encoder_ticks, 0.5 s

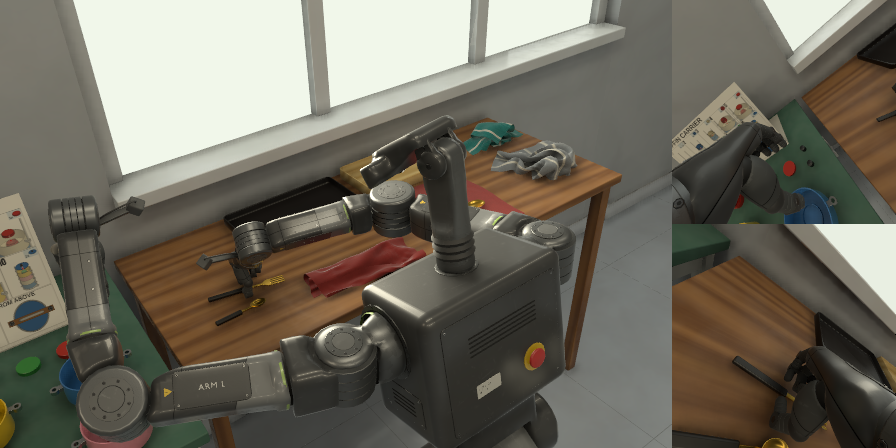R joints 101 -15 -94 58 -127 83 -93, 602 158 3, 0 -1 -100, 98 -19 0, 13, tips 18 27 106, 18 67 108, 6 43 74, -10 40 66, -22 39 59. L joints 108 72 -62 88 81 -87 14, 546 463 222, 1 0 -100, -100 0 -1, 72, tips 15 -3 125, 21 -90 126, 4 -91 125, -13 -91 122, -28 -93 108. Torso joints 146. Base. Camera -510 584 937, 71 -44 -55, -56 -83 -6
3195,1881,981,2707,600,2996,992,13,18,27,106,18,67,108,6,43,74,-10,40,66,-22,39,59,3280,2867,1345,3051,2965,1056,2207,72,15,-3,125,21,-90,126,4,-91,125,-13,-91,122,-28,-93,108,146,0,0,2048

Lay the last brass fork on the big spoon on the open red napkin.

3189,1880,976,2705,596,2991,996,13,18,27,106,18,67,108,6,43,74,-10,40,66,-22,39,60,3280,2867,1345,3051,2965,1056,2207,72,15,-3,125,21,-91,126,4,-91,125,-13,-91,122,-28,-93,108,146,0,0,2048
